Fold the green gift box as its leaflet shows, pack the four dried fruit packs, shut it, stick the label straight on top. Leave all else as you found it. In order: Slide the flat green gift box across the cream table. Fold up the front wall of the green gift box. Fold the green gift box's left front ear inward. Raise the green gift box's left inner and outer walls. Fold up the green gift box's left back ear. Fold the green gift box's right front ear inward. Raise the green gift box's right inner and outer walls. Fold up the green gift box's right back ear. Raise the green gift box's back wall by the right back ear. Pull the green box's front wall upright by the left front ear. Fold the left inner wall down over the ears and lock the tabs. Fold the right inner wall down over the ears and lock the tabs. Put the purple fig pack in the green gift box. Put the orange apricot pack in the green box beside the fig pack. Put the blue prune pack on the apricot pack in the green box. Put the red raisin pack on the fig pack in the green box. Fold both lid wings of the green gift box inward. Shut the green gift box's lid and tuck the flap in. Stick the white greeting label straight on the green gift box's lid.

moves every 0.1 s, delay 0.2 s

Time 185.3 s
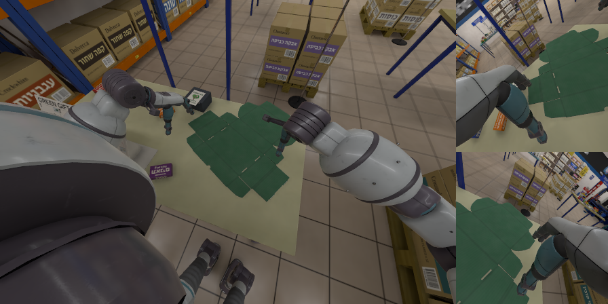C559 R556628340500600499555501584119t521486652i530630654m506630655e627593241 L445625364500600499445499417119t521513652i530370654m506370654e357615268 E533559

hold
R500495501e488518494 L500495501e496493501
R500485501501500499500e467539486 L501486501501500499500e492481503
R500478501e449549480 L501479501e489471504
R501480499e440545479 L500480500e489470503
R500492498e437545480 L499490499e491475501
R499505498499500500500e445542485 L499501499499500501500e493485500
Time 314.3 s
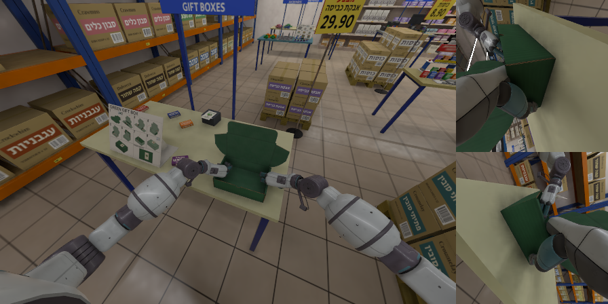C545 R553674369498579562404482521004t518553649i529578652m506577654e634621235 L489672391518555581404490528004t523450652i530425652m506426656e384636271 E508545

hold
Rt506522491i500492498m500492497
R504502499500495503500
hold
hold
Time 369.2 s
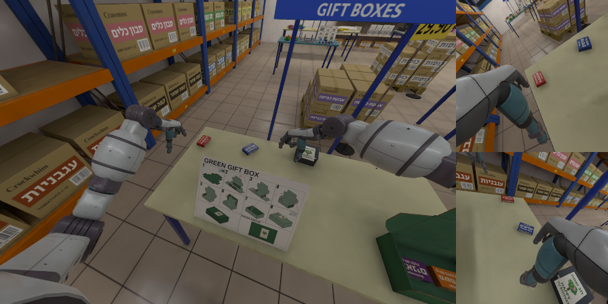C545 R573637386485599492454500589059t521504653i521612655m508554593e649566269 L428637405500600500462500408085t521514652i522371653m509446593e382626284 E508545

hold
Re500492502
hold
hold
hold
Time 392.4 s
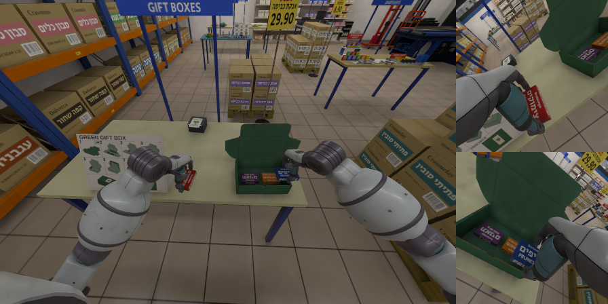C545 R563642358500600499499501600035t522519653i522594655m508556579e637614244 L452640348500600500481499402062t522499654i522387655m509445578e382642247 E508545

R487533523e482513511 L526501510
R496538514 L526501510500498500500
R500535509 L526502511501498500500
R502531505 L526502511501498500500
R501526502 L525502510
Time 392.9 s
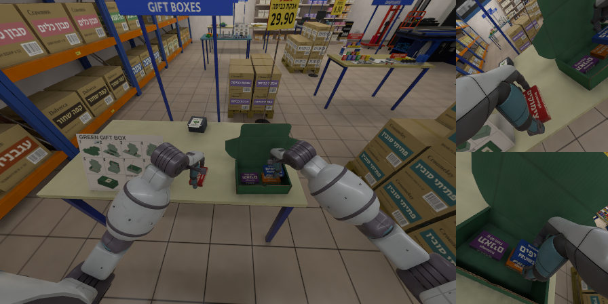C545 R555656371500600499500501600035t522519653i522594655m508556579e625621255 L465641353500600499484499401062t522499654i522387655m509445578e393646256 E508545

R501522501 L517501507500499500500
R500519500
R501512500
R500505499
hold
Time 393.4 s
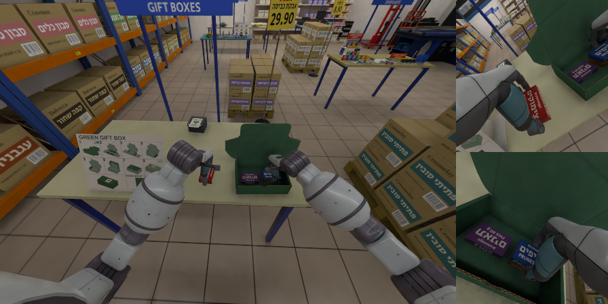C545 R555668373500600499500501600035t522519653i522594655m508556579e622625253 L474642357500600500486500401062t522499654i522387655m509445578e402648262 E508545

hold
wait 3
L500500501
hold
hold
L500500500
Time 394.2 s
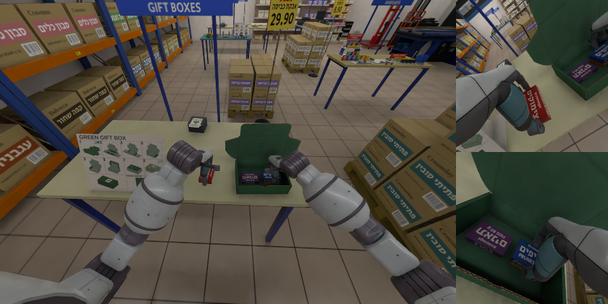C545 R555668373500600500500500600035t522519653i522594655m508556579e622625252 L474642357500600500486500401062t522499654i522387655m509445578e402648262 E508545

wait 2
Rt500507499i500493499 L501500500
R500500500t500501500i500499500 L503500500
Rt500499500i500501500 L505500500
L507499500
R500499500t500499500i500501500 L510499501
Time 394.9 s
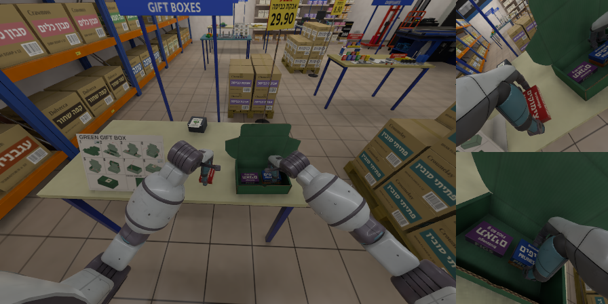C545 R555668372500600500500500600037t522518653i521595655m508556579e622625252 L474642357500600500486500401062t522499654i522387655m509445578e402648262 E508545

R500496500t500499500 L515499503
R500484498t500495500i500504500 L527500506500498500500
R501470496500499500500t500493500i500508500m500499506 L540500508500497500500
R503460492500496500500t499495500i500506500m500498509e516483504 L549499510500496500500
R506456488500492500500t500499500m500498509 L550500510500496500500
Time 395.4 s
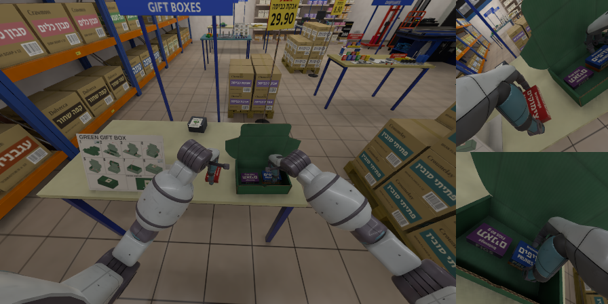C545 R555664372500600500500500600042t522515653i521598655m508555579e622625252 L483642359500600500487500401062t522499654i522387655m509445578e408649265 E508545

R509454483500487500500m500500507 L549500510500496500500e541499521
R511455481500483500500t500501500m500501505 L548499510500496500500e528492528
R515461483499480500500 L548498510501496500500e517485536
R518468488499480500500 L547500511501496500500e515482537
R521477494499480501500m500500501 L546505511500497499500e515482534
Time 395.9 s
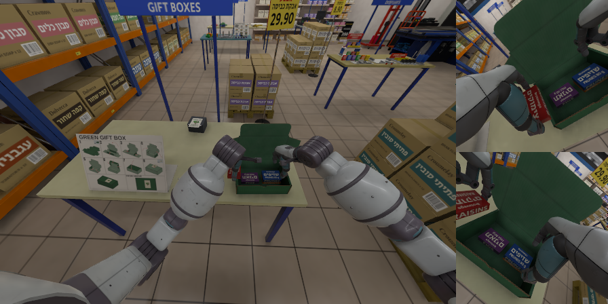C545 R558642365501600501480499598046t522512653i521603655m508554591e633614252 L507642364500600500494500400062t522499654i522387655m509445578e428648277 E508545

R522482498499480501500 L543511512500497499500e510481532
R524485500499480501500 L529523512e500485523
R525486501499480500500 L515533511500499499500e496495507
R525487502499480500500 L504537508e494504493
R524487502500480500500 L501534505e495507489
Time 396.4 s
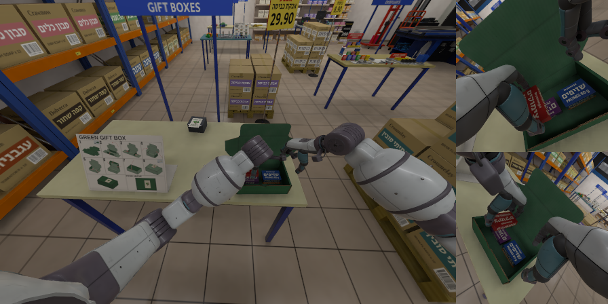C545 R569632362500600500448500585046t522512653i521603655m508554593e644600248 L527648369499600500500500400062t522499654i522387655m509445578e433639294 E508545

R524487502500480501500 L499530503e495506489
R524489501499481501500 L499527501e496506490
R525487502499481500500 L500523501e497505492
R525488501499481500500 L500521500e497504493
R524488502500480500500 L500514499
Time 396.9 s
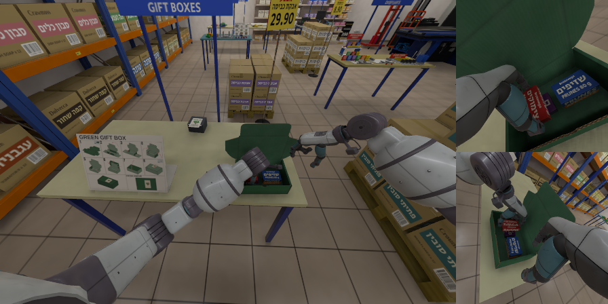C545 R581625363500600500422500563046t522512653i521603655m508554593e649593249 L528664372500600500500500400062t522499654i522387655m509445578e432641290 E508545

R524487502500480500500
R523487502499480500500
R522488501499482499500
R514493501499489499500
hold
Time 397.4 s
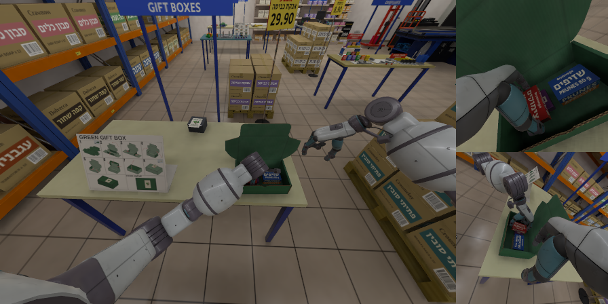C545 R593619364499600500405499532046t522512653i521603655m508554593e649589254 L528669371500600500500500400062t522499654i522387655m509445578e431643288 E508545

R500501499499499500500
R500500500
hold
hold
R500500500
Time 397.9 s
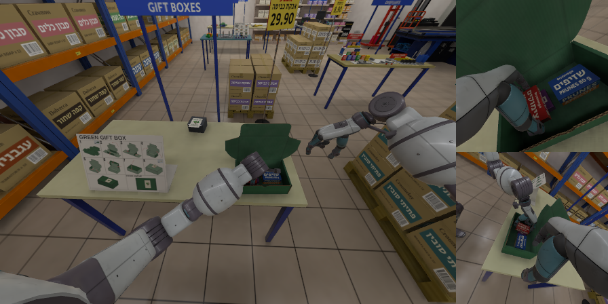C545 R596618364499600500403499525046t522512653i521603655m508554593e648588256 L528668371500600500500500400062t522499654i522387655m509445578e431643288 E508545

hold
R500500500
hold
R500501501
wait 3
L500502500
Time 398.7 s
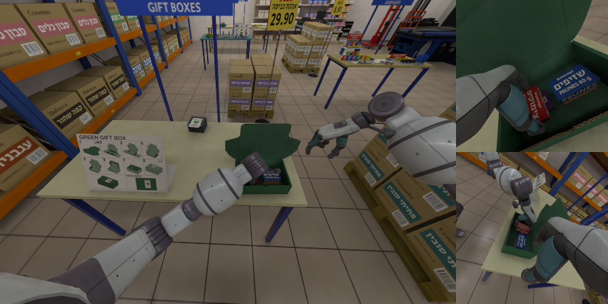C545 R596618364499600500403499525046t522512653i521603655m508554593e648588257 L528668371500600500500500400062t522499654i522387655m509445578e431643288 E508545

L500503500
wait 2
Lt501494501i500507501
Lt500501500i500501500
L500501500i500499500
hold
Lt500501500i500499500
Li500499500
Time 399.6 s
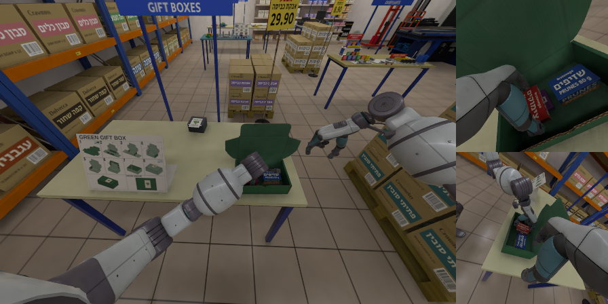C545 R596618364499600500403500525046t522512653i521603655m508554593e648588257 L528669371500600500500500400065t522500653i521385654m509445578e431643288 E508545

Lt500505500i500495500m500500501
Lt500506500i500493500m500501507
Lt500504500i500495500
Lt500501500m500500507
Lm500500507
Lm500500507
L500499500
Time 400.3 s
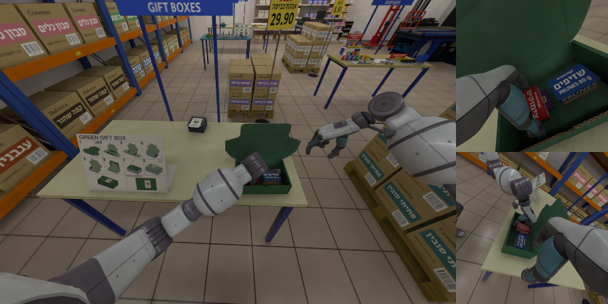C545 R596618364499600500403500525046t522512653i521603655m508554593e648588257 L528669371500600500500500400074t522506653i521378654m509446585e431643288 E508545

hold
L500490500m500500501
L500476500
L499463498500501500500
L497457494500504501500e497491514
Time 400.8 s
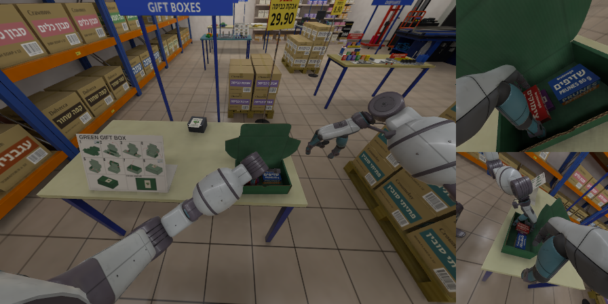C545 R596618364499600500403500525046t522512653i521603655m508554593e648588257 L528668371500600500500500400074t521506653i521378654m509446592e431643288 E508545

L493455488500509501500e488489514
L489453483500514500500e480488513
L485456480499518500500
R500500499500500499500 L483462483499520500500
L480470489499521500500
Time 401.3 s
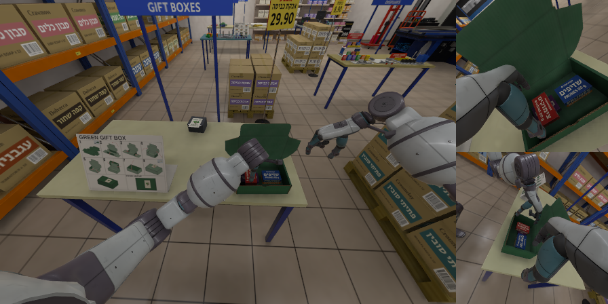C545 R596618364499600500403499525046t522512653i521603655m508554593e648588256 L525647367500600501489501401073t521506653i521378654m509446593e427638294 E508545

L478478496499520500500
L476484499499520500500
L476485502500520500500
L475485502500521500500
L475484502499520500500
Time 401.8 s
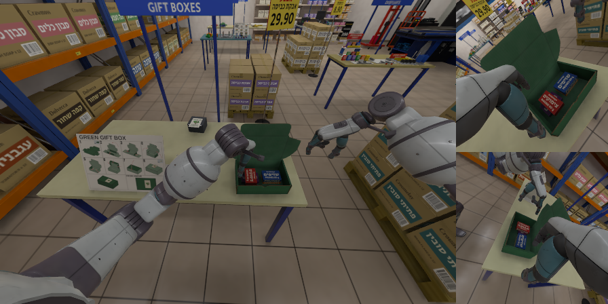C545 R596618364500600500403500525046t522512653i521603655m508554593e648588256 L515632362500600500456500410074t522506653i521378654m509446593e412632297 E508545

L475485501499520500500
L476485501499520500500
L476486501499520500500
L476485501499520500500
L475485502500520500500
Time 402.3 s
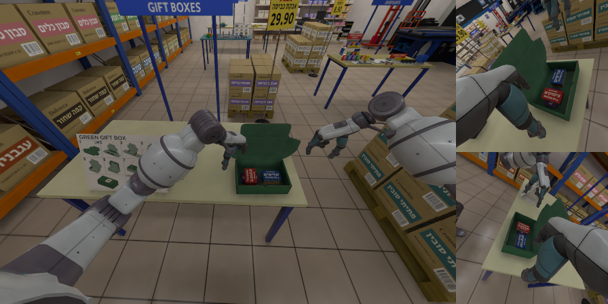C545 R596618364500600500403500525046t522512653i521603655m508554593e648588256 L503625363500600501428500431074t522506653i521378654m509446593e396624299 E508545

L475485502500520500500
L476485502499520500500
L476485502499520500500
L481488501499516500500
L490494501499509500500
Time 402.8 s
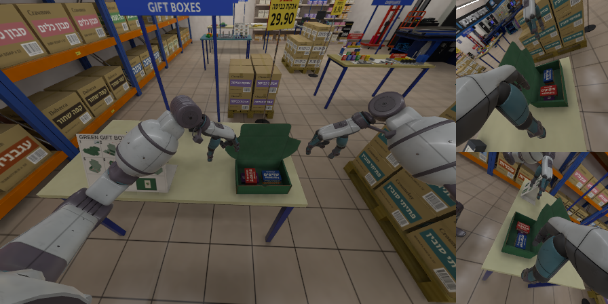C545 R596618364500600500403500525046t522512653i521603655m508554593e648588256 L491617363500600501408500460074t521506653i521378654m509446593e385615300 E508545

L497499500
hold
hold
R499498504500495500500t500502500i500499500 L501499504500504500500t500499500i500503500
R497496508500490500500t500506500i500495500 L502497508500510500500t500495500i500506500
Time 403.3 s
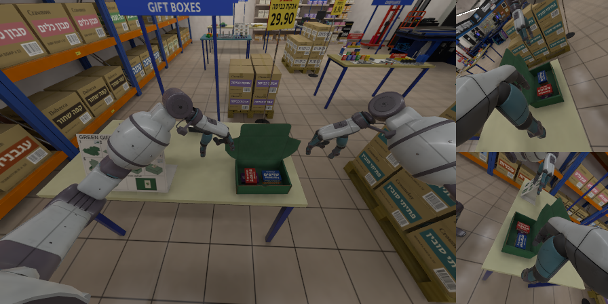C545 R596618364500600500403500525046t522512653i521603655m508554593e648588256 L486614364500600500403500474074t522506653i521378654m509446593e381611301 E508545

R496494511500488500500t500509500i500492500 L503497511500513500500t500492500i500509500
R496494511500488500500t500511500i501490500 L503497512500513500500t500490500i500510500
R497495510500488500500t500511500i501489500 L502497511500512500500t500490500i500510500
R497494509500487500500t499510500i500495500 L502496510500512500500t500489500i500510500
R497494509500487499500t500502500i500495500 L502496509500512500500t500490500i500511500
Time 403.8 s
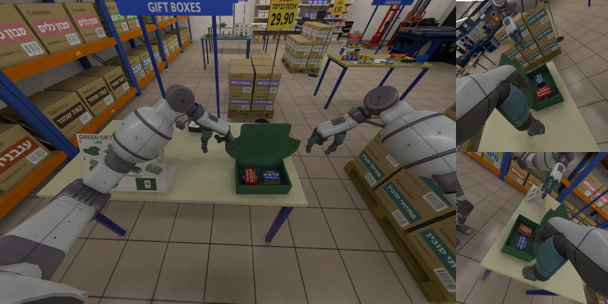C545 R595616367500600500401500511034t522520653i522596655m508554593e644587264 L487613367500600500401500489061t522498654i521388655m509446593e385609305 E508545

R497494510500487499500t500502500i500496500 L503496509500513500500t500490500i500511500
R497495510500488500500i500497500 L503497510500513500500t499491500i500511500
R497495510500488500500t500505499i501494499m500500498 L503497511500512500500t500491500i501511500
R497494510500488499500t500502500i500499500m500500501 L502496511500512500500t500491500i501506500
R496493510500488499500t500503500i500497500m500500501 L502496510500512501500t500491500i500505500
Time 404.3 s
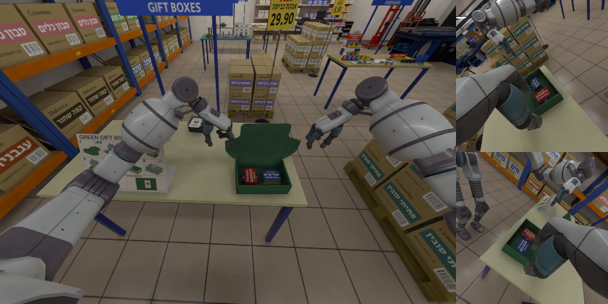C545 R594613372500600500401500489022t521528653i522587655m509554593e638586275 L489611372500600500401500511037t522483654i521405655m509446593e390606312 E508545

R496494509500488500500t500506499i500494499m500500498e491485520 L502497510500513501500t500501500i500501500
R496495509500487500500t500499500i500501500m500501500e495478518 L503497510500513500500t500498499i500507499m500500499
R498494510500487499500t500498500i500502500m500500501e496475518 L503496510500513500500t500498500i500502500m500500501
R497495510500488499500e494477518 L503497509500512500500t500495500i500502500
R496496511500488500500e492479518 L504498510500512500500t500499500i500499500m500500501
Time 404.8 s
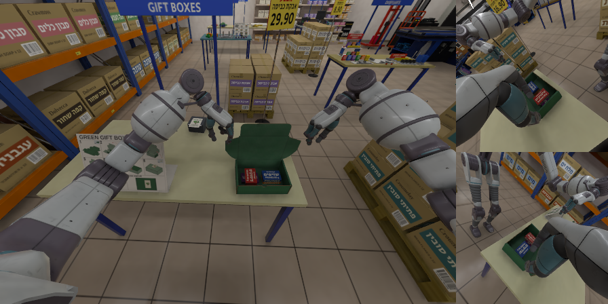C545 R592610377500600501405500467014t522534653i523582654m509554591e634580284 L490609378500600500406500533026t521476653i522413654m509446593e397602318 E508545

R494497511500488501500e491479518 L505498511500512499500t500495499i500505499m500500499e510484513
R493501512500488502500e489481518 L506501512501512498500t500499500i500500501m500500499e506480513
R492504513501488503500e488483518 L507504513501512497500t500497500i500501500e508484512
R491505514501488504500e486485518 L508506514501512497500t501493499i501505499m500500497e514490510
R491507514501488504500e484487518 L510507514501512496500t499500500i500499500m500500501e514490511
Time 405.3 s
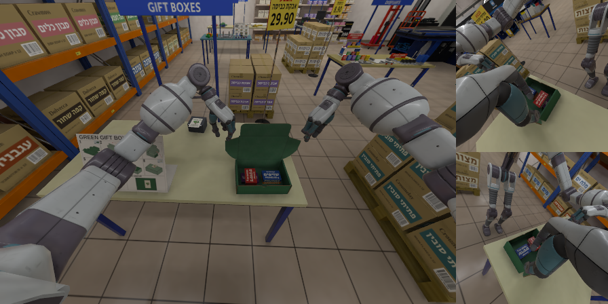C545 R590609383498600500415499448019t521530653i523585655m509554593e629569294 L492609383502600500415502552018t522470653i523417654m509446592e403595325 E508545

R490507514501489504500e481490519 L511507514501511496500t500502500e511486511
R490508514501489504500e480491518 L510507514501511495500e513487510
R489512513501489504500e479493518 L510511513501511495500
R490514512501490504500e478496517 L510515512501510495500
R492518509501493504500e482503512 L508519510501507497500
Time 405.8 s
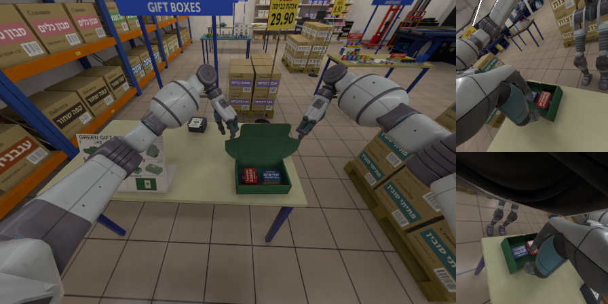C545 R585612390490600501427493432019t521530653i523585655m509554593e620563303 L497612390509600500427507568019t522469653i523415655m509446593e409589330 E508545

R495521506500496503500e487507508 L506521506501505498500
R496523502500498502500e492510504 L504522502501502498500
R497522501 L504522500
R497518501501500501500 L503518501501500498500
R497518500 L503519500
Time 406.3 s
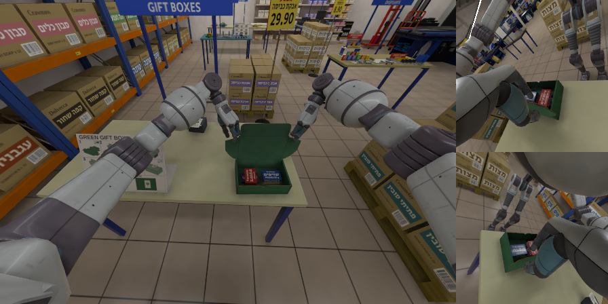C545 R581621393484599500436489424019t521530653i523585655m509554593e612564308 L501622394515599499437510577019t522470653i523414655m509446593e416591331 E508545

R499515499 L501514499500500499500
L501505500
R500505500500500500500
hold
R500504501 Lm499499501
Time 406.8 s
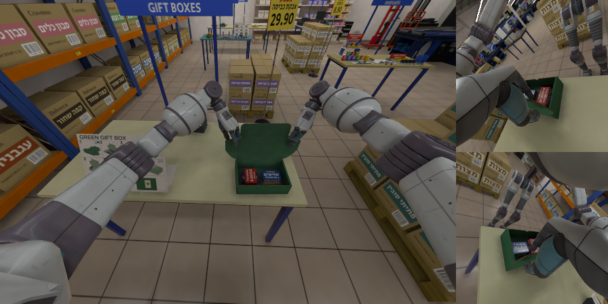C545 R580628394483598501436489424019t521530653i523585655m509554592e611568309 L502628394518598500437511577019t522470653i523414655m509446593e417594330 E508545

R500504499500503500500t500503500i500498500 L500503499500496500500t499497500i500504500
R500505495501510501500t500505500i500496500 L501503495501490499500t500495500i501505500
R500505490502515502500 L501503491502485498500i501505500m500500501
R499505488503518502500t500504500i500496500 L502503489503483498500t500496500i500505500
R499505488503518502500t500503500i501496500e535510467 L502503489503482498500t500497500i500505500
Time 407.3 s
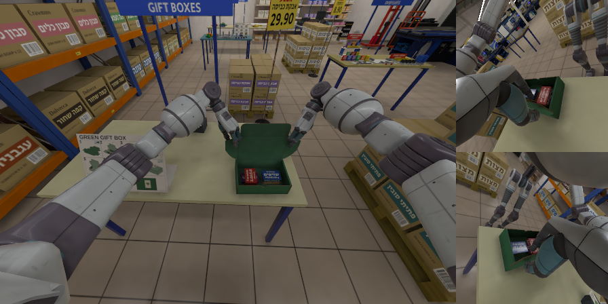C545 R580628393481598502433489427016t522533653i523584655m509554591e614569306 L502628393519598502433512573016t521468653i523417655m508446592e414596328 E508545

R499505489503518503500t500499500i500496500e533509467 L502503490503482497500t500501500i500505500
R498505490503517503500i500496500e530509467 L503503490503482497500i501506500
R496505490503517503500i500496500e528510468 L504503490503482498500i501505500
R494505491503518502500t501500500i500496500e526508468 L506502491504483498500t501500500i501506500e479511483
R492504492504518501500i501496500 L508502493504483499500i500505500
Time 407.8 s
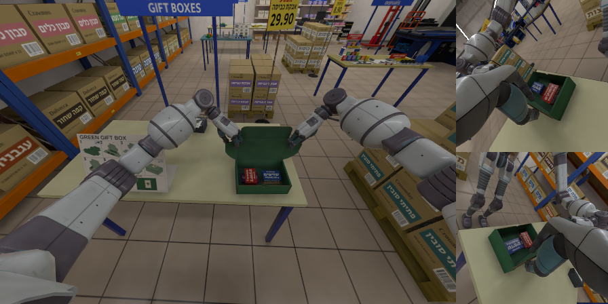C545 R579628388480597513414489450012t520533653i523578655m509554591e631574291 L503629388521597513414511551011t520467653i524425655m508446592e401605319 E508545

R491504493505517501500i501496500 L509502494505483499500i500505500
R490504493505517501500i500495500 L510502493505482499500i501506500
R489504493505517501500i500496500 L510502493505482499500t502492499i501503499m500499501
R489503493505517501500i500495500 L511502493505483500500t502487498i501507497m500499498
R488503493506516499500i501495500 L513502494505484501500t503482496i502510495m500500496
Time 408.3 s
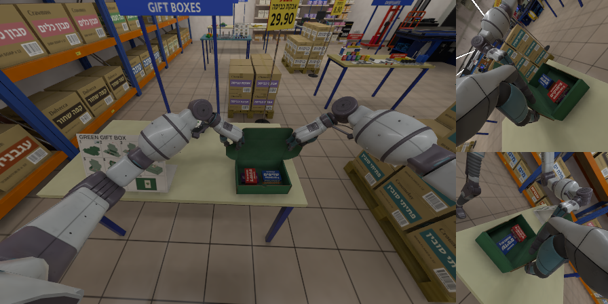C545 R576629384484595526403491476013t519529654i524572655m509553591e642577275 L506629385516595526403510524011t520471654i525432655m508446591e393609311 E508545

R485503494506516497500t501506499i500498500e513493480 L516502494506484503500t502482496
R482503494507515495500t502510498i501497498m500500499 L518502494507485506500i501506498m500500496
R482502495508514494500t502515497i501493497m500500496 L519502494508485507500m500500496
R481504494508514493500t502519496i502490495 L519503495508486508500i500504499
R481503495508514492500m500500496 L519503495508486508500t501489498i501505498m500500496
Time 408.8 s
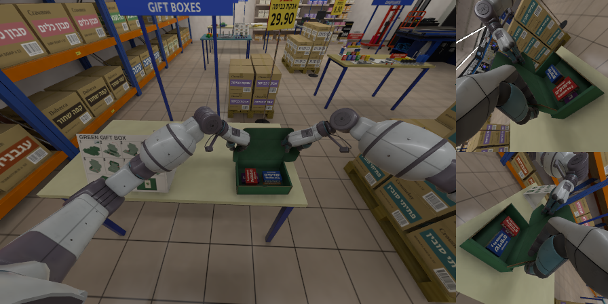C545 R571630382498592538400496503011t520529654i525566655m509554593e649575264 L511630382503592538400504498000t521461652i527442651m508446587e393613308 E508545

R484504493511511494500t502513497i501495498m500500496 L515505493511488506500i501506498m500500496
R490507488515506497500m500500496 L509508488515493503500
R495510482518502499500t501511497m500500496 L503512482518498502500m500499497
R497512480519500500500m500500496 L501514481519500502500t500488497
R498513482519499500500m500500496 L501515483519500501500
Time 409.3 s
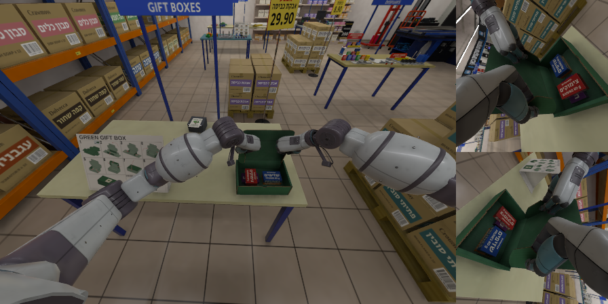C545 R565632379517584552403505524000t522537652i526559651m509554586e651575259 L517632379484584552403496477000t522462653i526442652m508446581e402618307 E508545

R499514484520498500500t501513497i501494498m500500496 L500516485519501500500
R499516484520497500500m500501497 L499517486520502500500
R500517484519497500500m500501498e501525463 L498518486520503500500m500499499
R501516485518497500500e498526465 L499517486519503500500
R501514487517497500500m500501499e495528467 L498516488517502500500i501507497
